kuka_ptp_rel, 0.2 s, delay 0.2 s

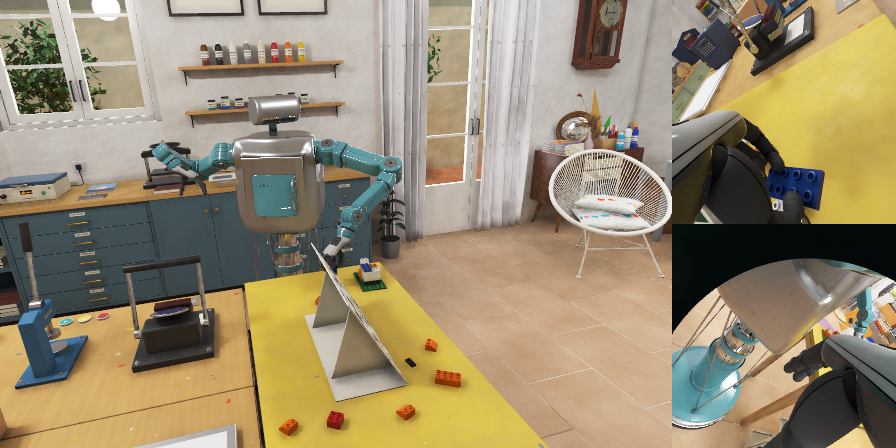R joints -54 41 89 136 129 -115 -74, 102 -398 290, 1 0 -100, 0 100 0, 96, tips 15 -12 123, 21 106 124, 4 106 125. L joints 67 70 -94 108 61 -27 14, 443 295 66, 0 -1 -100, -81 58 0, 16, tips 17 -25 107, 17 -67 108, 7 -45 64. Torso joints 337. Base. Camera 1879 526 756, -94 -14 -33, -13 99 -5

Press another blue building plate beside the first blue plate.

L: PTP_REL {A1 0.41, A2 5.02, A3 0.26, A4 -1.67, A5 11.97, A6 0.37, A7 -11.96}
L: GRIP(0.5)
